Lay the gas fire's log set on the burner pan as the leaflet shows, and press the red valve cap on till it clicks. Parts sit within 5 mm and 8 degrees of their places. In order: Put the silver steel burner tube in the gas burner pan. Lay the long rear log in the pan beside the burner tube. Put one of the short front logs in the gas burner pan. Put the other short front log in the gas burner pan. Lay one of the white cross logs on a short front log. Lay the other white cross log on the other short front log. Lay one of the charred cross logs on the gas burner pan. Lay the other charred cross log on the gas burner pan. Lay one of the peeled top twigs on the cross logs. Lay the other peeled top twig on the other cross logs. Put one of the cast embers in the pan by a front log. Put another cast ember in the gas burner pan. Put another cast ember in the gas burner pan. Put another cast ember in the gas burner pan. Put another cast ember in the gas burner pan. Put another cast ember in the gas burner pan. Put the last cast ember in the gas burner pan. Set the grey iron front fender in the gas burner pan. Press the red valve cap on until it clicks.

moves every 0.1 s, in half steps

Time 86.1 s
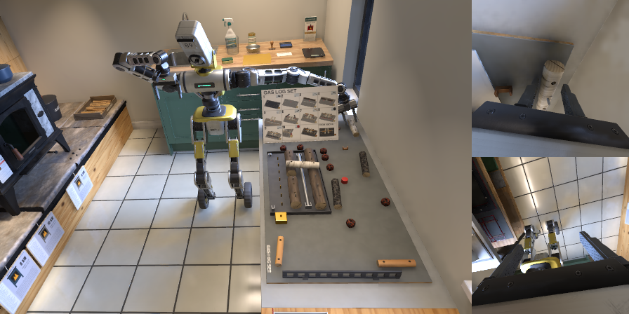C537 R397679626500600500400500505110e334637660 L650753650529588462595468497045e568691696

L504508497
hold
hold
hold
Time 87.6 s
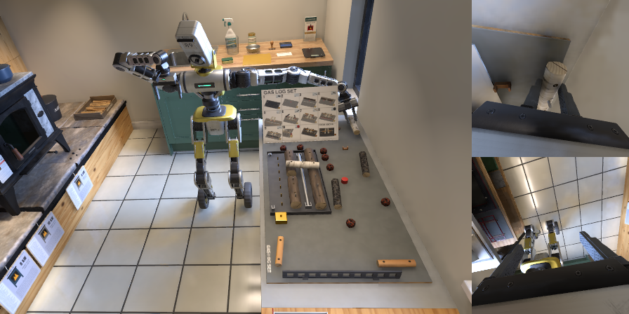C537 R397680626500600500400500505110e334637660 L650749650528588462595468496033e568689696

L500400500
L501390498
L501392498
L501400498
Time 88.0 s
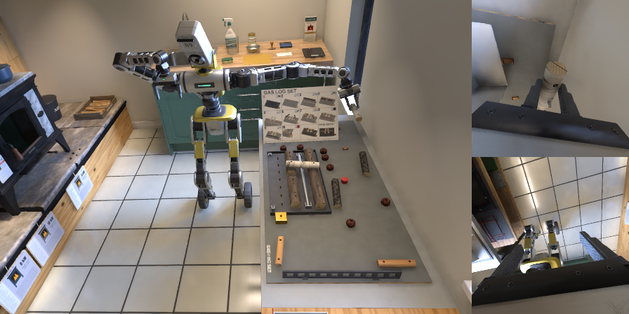C537 R397680626500600500400500505110e334637660 L650727650528588462595468496033e568683698

L501416498
L501436498
L501458498
L501474498
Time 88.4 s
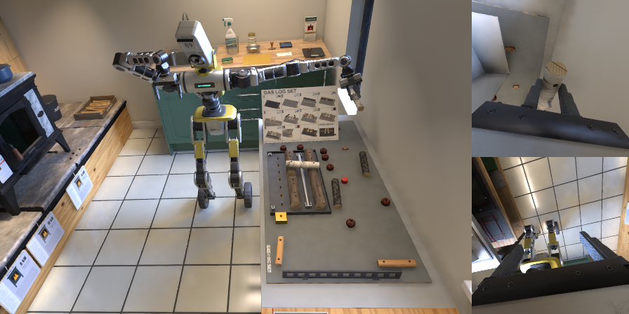C537 R397680626500600500400500505110e334637660 L650713650528588462595468496033e568679694

L501486498
hold
hold
L500500500
hold
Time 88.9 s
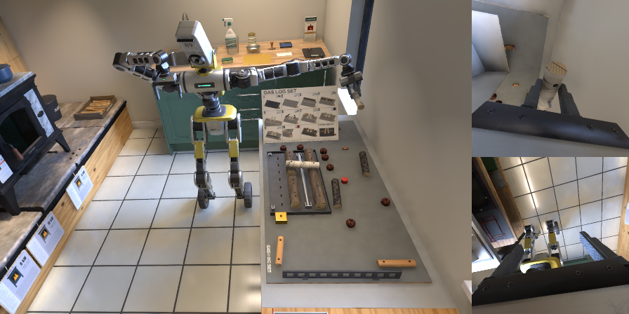C537 R397679626500600500400500505110e334637660 L651711650529588462595468497033e568679693

R500492500e500492500 L500490500e498488504
R500476500e500476500 L500476500e499474502
R500460500e500462500 L499460502e500460500
R500450500e502456501 L500448500e500456496
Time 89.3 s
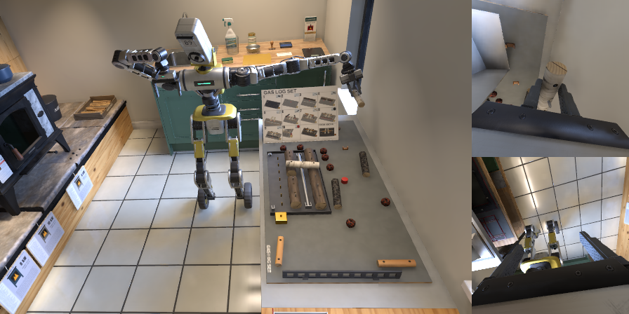C537 R397675626500600500400500505110e335633660 L651706650529588462595468497033e568674694

R500448500e502456501 L500446500e500456496
R500456500e500458500 L500454500e501458498
R500460500e500458500 L500458500e500458500
R498460499e500460500 L500460500e500458500
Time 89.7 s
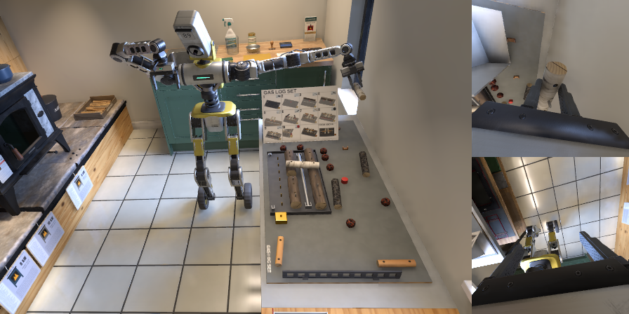C537 R397665626500600500400500505110e335623660 L651696650529588462595468497033e568665693

R500460500e500460500 L500460500e500460500
R500462500e500460500 L500460500e499460502
R499468502e498462499 L500466500e500462504
R500482500e496472498 L500482500e499474506
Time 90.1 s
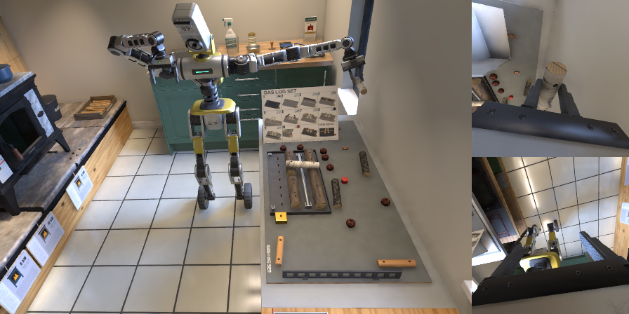C537 R397657626500600500400500505110e335615660 L651689650529588462595468497033e568656693

R500496500
hold
hold
hold
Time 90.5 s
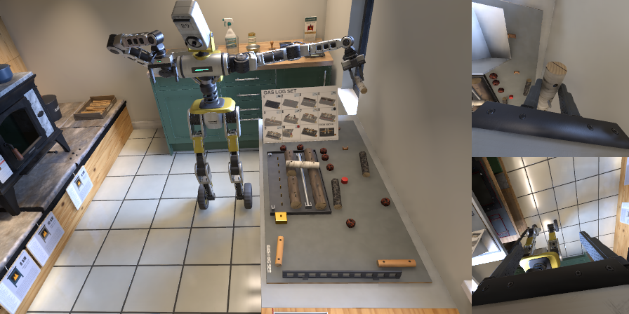C537 R397656626500600500400500505110e334613660 L651688650529588462595468497033e568655694

hold
B504500500
B511500500
R499500497 B521500500
B530500501
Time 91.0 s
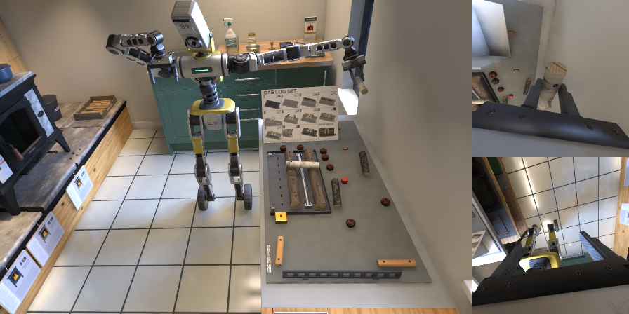C537 R397656622500600500400500505110e334613656 L650688646529588462595468497033e568655689

B539500501
B548500501
B555500501
B560500501
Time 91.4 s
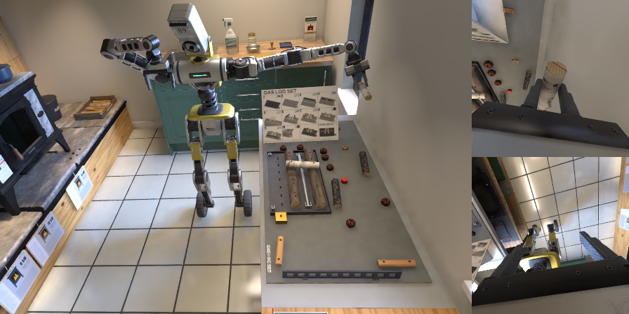C537 R396656602500600500400500504110e333613636 L650688627529588462595468497033e567655670

B564500501
B568500502
L500498500 B570500502
B570500502
